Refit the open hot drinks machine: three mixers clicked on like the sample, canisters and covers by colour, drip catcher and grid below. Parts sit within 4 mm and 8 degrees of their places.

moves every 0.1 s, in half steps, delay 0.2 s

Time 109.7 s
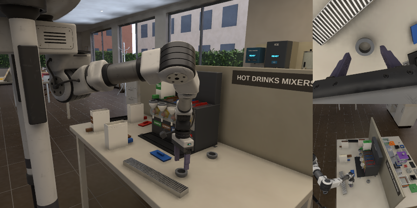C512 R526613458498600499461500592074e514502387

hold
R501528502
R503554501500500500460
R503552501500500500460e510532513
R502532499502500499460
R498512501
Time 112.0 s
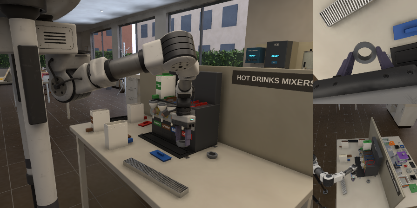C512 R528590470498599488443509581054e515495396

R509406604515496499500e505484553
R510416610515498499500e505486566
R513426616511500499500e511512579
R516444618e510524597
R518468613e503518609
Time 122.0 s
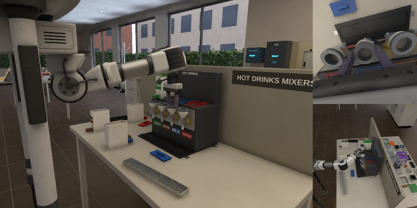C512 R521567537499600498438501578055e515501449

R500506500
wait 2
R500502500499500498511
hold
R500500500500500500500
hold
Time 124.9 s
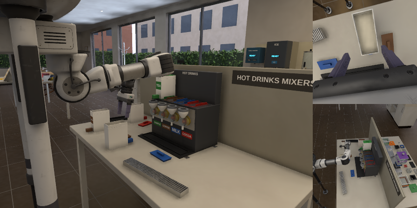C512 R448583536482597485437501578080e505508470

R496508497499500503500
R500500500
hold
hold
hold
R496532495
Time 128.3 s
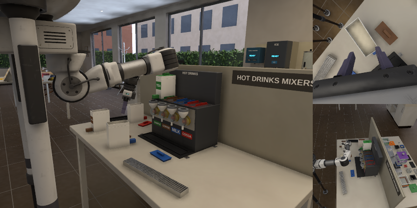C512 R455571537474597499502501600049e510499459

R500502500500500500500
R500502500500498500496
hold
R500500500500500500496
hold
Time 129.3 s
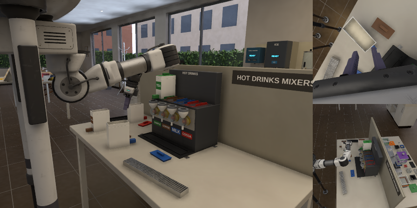C512 R456570537474596500507502600029e510498458

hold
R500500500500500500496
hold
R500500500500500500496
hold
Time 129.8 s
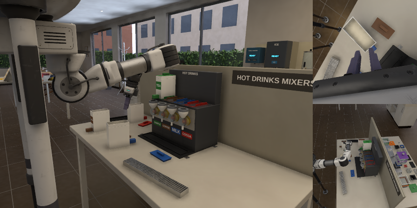C512 R456570537474596500507502600021e510498458

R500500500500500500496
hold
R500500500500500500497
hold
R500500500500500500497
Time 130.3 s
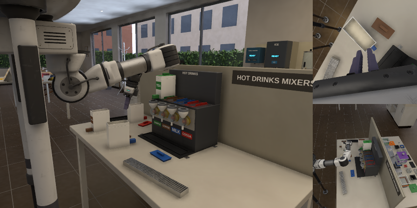C512 R456570537474596500507502600010e510498458

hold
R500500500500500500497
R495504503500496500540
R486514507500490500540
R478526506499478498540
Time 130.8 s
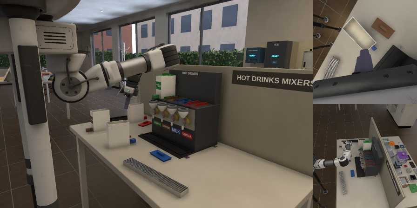C512 R456570537474596500506502600000e510499458

R476534500499462498540
R476538496500450500540e490528529
R479544492500446500540e488528530
R483542492500454500540e490528525
R487538495501468502540e494528516
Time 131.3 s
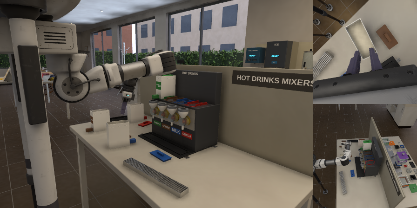C512 R450578538475597492475502597031e508504465

R492528497501484502540
R497514499500494500500
hold
R500500500
hold
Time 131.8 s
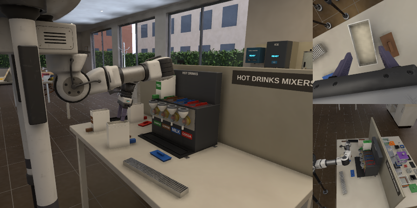C512 R448585537477596487455501589080e506510469

hold
hold
R496530495
R489562492500500500496e500528504
R484576490e496536511
R483568492e497536508
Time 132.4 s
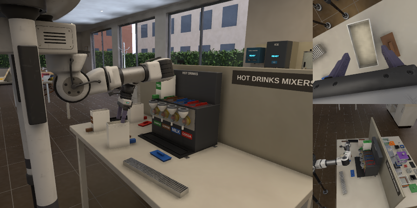C512 R447590536477596487456501590080e506511469

R486550493e495526509
R494530496501500502496e499516503
R497514499
R500504500502500499496
hold
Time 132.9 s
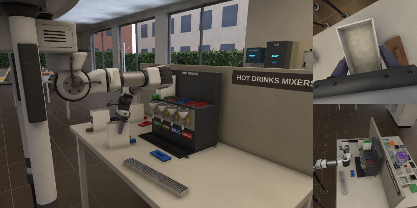C512 R444603534476596487456501590072e506519471

R500498500500500500496
hold
R500500500500500500496
hold
R500500500500500500496
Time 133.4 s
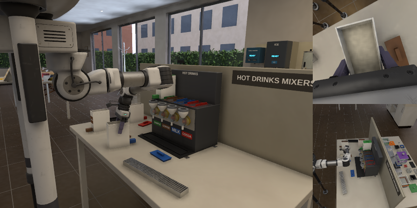C512 R444603534476596488455500590060e506519471

hold
R500500500500500500496
hold
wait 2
R502476499
R504446500500506500500
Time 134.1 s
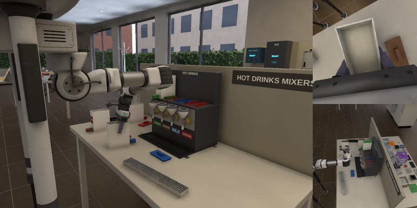C512 R444603534476596487455501590056e506519471

R518416505500522500500e513452476
R533400509500540500500e518438463
R545402510500554500500e519438456
R550412512500562500500e517442452
R554420512500564500500e514446451
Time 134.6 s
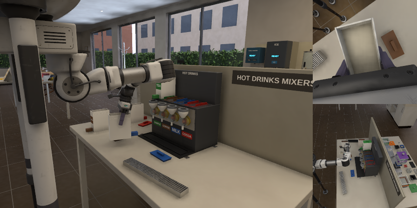C512 R448588535475596491470501595056e508510466

R558420515500564500500e509446454
R565420516500564500500e505444455
R569422516500564500500
R571426515500562500500e508474461
R574428516500562500500e512500465
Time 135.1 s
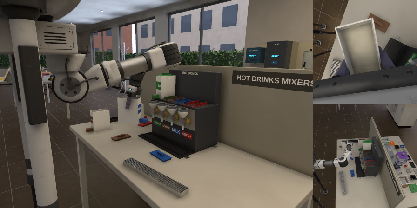C512 R463567539475597506529501596056e511495454

R578430516500562500500e509498472
R580432515500564500500e505494478
R583436516500564500500e502492486
R586440517500562500500e501496493
R587444516500562500500e499496498
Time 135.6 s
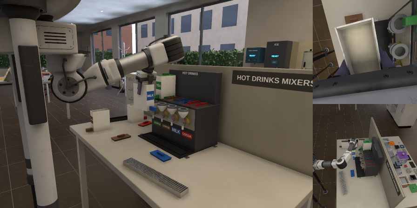C512 R485546544485597519581501558056e513491445

R589450515500564500500
R589454515502564499500e495496509
R589460515502564499500
R591468514500566500500
R588474514499568498500e490498529
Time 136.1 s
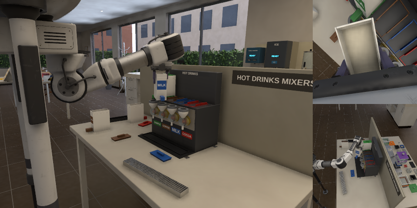C512 R507534548497597524600501509056e513490445

R583484512499568498500
R580494511500566500500
R578504510502566499500
R568514508501562497500
R549528506499546498500
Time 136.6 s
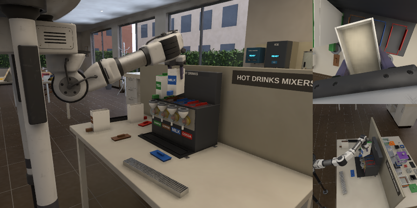C512 R530529552512597520586500448056e510490453

R530534503500526500500
R514522502500510500500
hold
hold
hold
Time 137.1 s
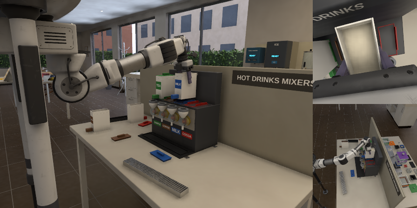C512 R543536553519597514562499421056e508493459

hold
R500498500
R500506500502500499500e502496495
R499518498e506502488
R499524498e506508495
R499522498e505510497
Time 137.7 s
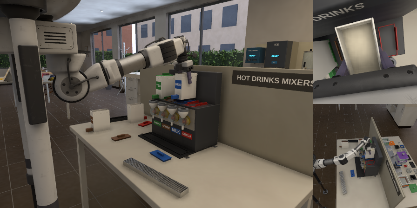C512 R542536553519597514562499422056e508493459

R500514500e504506498
R499510498e504504498
R499506498e502502499
hold
hold
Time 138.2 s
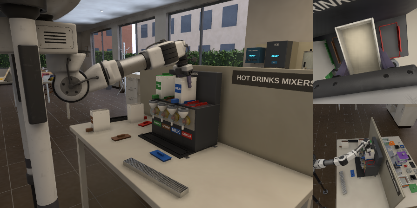C512 R542542553519597515562500421056e509495458

R500502500500500500514
hold
hold
hold
hold
hold
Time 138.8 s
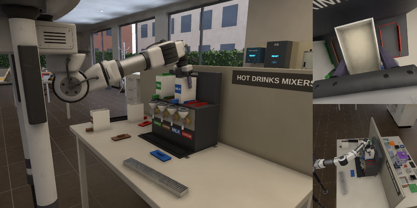C512 R542542553519597515562499421070e509495458

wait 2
R494476496
R489452492
R486436489
R483432488e488462494
R473434480495494498500
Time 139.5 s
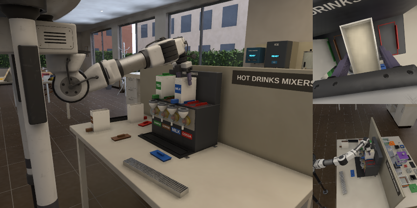C512 R540534552519597515562500421070e509492457

R460442468488484497496
R446472452477466493500
R435508442470452492500
R432546437467448496500
R437572437466450498500
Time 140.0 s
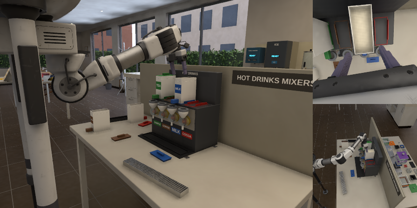C512 R529524541522597505578486439070e508484451

R446592442470452501496
R452602445473454504500e522532476
R458610449474454506496e520536482
R464614453476456505500e519544489
R469620457477458508496e518550491
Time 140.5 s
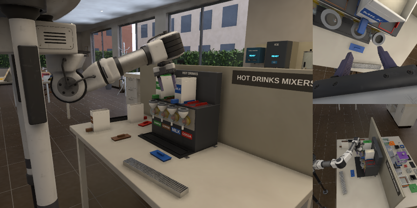C512 R514547526523597490596476484058e514490443

R473620457480460509500e516550492
R474618459480458509496e515556495
R476618458481456511500e514558496
R478618459482456513496e511554495
R481616460484456512500e509558496
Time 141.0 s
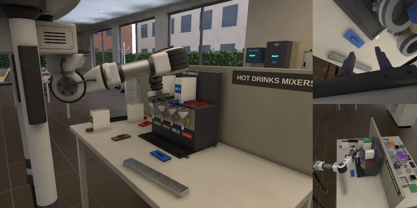C512 R507579514521596480595485527050e518505441

R486614460484458512496e506558499
R488610461486462513500e506554493
R496590469491474509496e504546494
R501562479497488504500e502530495
R502532490
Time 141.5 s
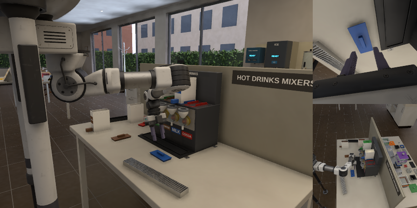C512 R503606505518595474581500558038e519517441

R501510497500500500500
hold
hold
hold
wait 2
R500498500
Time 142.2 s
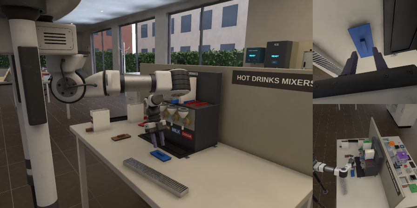C512 R503612503518595474580501560038e520521440

hold
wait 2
R506528493500498500500
R508554485500496500462
R507550486
R505530491
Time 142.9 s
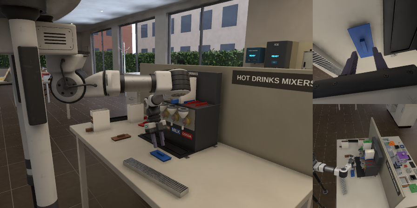C512 R504614503518595475579501561038e520522440

R503514496
hold
hold
hold
hold
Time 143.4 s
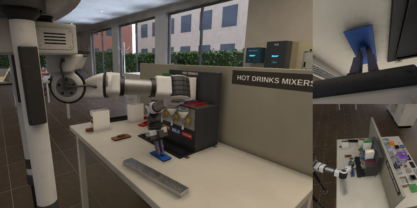C512 R505621501518595475579501562013e520527439

hold
R500474500
R503444501e504462489
R512408501
R519384502e503430479
R524372504498498501500e499426483
R526368508496492502500e495426485
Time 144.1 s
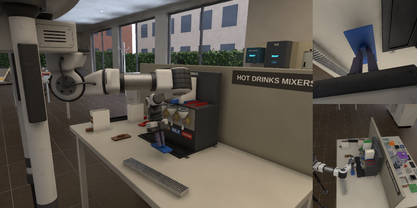C512 R506607501518595475579501562013e520520437

R527368511495480503500e492432488
R527372516493468503500e488434494
R529376519491460504500e486440502
R527378525492456506500e484442503
R528378531492454506500e482448509
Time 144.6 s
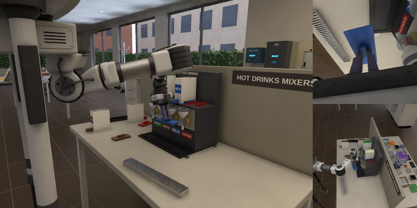C512 R515569504521594475563507577013e518497432

R529380537494452505500e481452516
R528384544494452507500e481460525
R528388551496452506500e479464530
R532392558498452505500e478470537
R535396565501450506500e477474544
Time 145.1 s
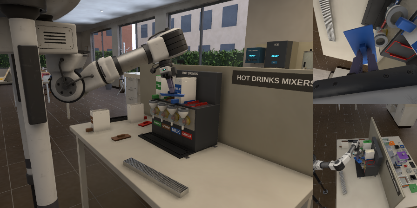C512 R522537515525595480524514596013e513485437

R538406575503446505500e475480554
R541418582504444505500e472488562
R546436589508442503500e473498564
R548454592513442500500e475506563
R549486590516442497500e486518549
